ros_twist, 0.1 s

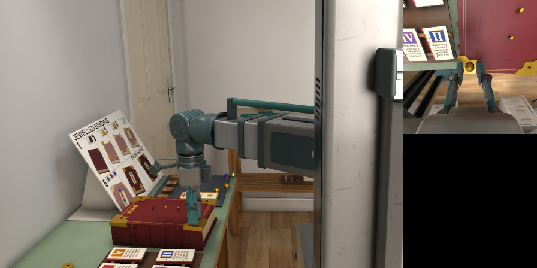R 361 449 85, 0 0 -100, 100 -3 0, 28. Camera -597 282 510, 97 14 -22, 13 -99 -5

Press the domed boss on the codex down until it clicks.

twist: {linear: {x: 0.000, y: 0.000, z: 0.040}, angular: {x: 0.00, y: 0.00, z: 0.00}}
gripper: {position: 0.034}
